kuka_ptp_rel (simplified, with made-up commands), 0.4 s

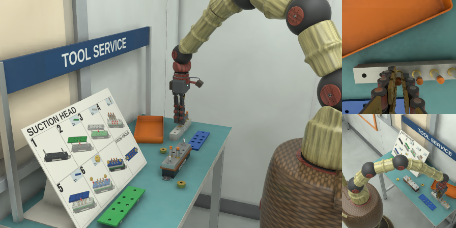R joints 29 38 28 67 0 48 -35, 640 -335 67, -1 0 -100, 11 -99 0, 8. Torso joints 251. Base. Camera 45 985 605, 41 -85 -34, -90 -44 3

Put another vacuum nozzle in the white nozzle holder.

PTP_REL {A1 0.02, A2 0.06, A3 -0.03, A4 -0.05, A5 0.01, A6 0.03, A7 -0.03}
GRIP(20.7)
